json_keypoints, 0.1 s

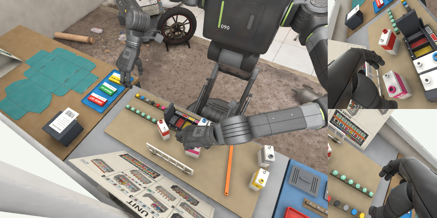R 421 -273 203, 0 0 -100, 100 0 0, 64, tips 15 7 124, 23 86 125, 6 87 126, -10 40 66, -22 39 59. L 517 56 124, 0 0 -100, -17 99 0, 77, tips 15 -1 124, 24 -93 126, 6 -93 125, -10 -40 66, -21 -40 59. Base. Camera 787 156 772, -44 -35 -83, -53 84 -8
{"right": {"points": [421.0, -272.6, 322.7, 379.3, -272.7, 202.6, 463.4, -272.5, 202.8], "thumb": [14.7, 7.1, 124.2], "index": [23.4, 86.0, 125.3], "middle": [6.4, 86.5, 125.6], "ring": [-9.7, 40.0, 66.1], "little": [-21.5, 39.1, 59.3]}, "left": {"points": [516.8, 55.9, 244.5, 508.5, 103.9, 124.5, 524.9, 7.8, 124.5], "thumb": [15.2, -0.9, 124.0], "index": [23.8, -93.3, 125.5], "middle": [6.1, -93.4, 125.3], "ring": [-10.0, -39.8, 66.3], "little": [-21.0, -39.5, 59.3]}, "base": [0.0, 0.0, 0.000]}

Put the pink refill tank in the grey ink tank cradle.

{"right": {"points": [421.1, -272.7, 322.7, 379.2, -272.7, 202.6, 463.6, -272.5, 202.8], "thumb": [15.0, 7.0, 124.2], "index": [23.4, 85.3, 125.2], "middle": [6.3, 87.0, 125.6], "little": [-21.4, 39.6, 59.3]}, "left": {"points": [516.7, 54.3, 234.3, 510.0, 92.6, 114.3, 523.2, 15.8, 114.4], "thumb": [15.2, -13.9, 124.0], "index": [23.8, -82.3, 125.5], "middle": [6.0, -82.4, 125.3], "ring": [-10.1, -39.9, 66.4], "little": [-21.2, -39.5, 59.7]}, "base": [-0.1, 0.1, 0.000]}
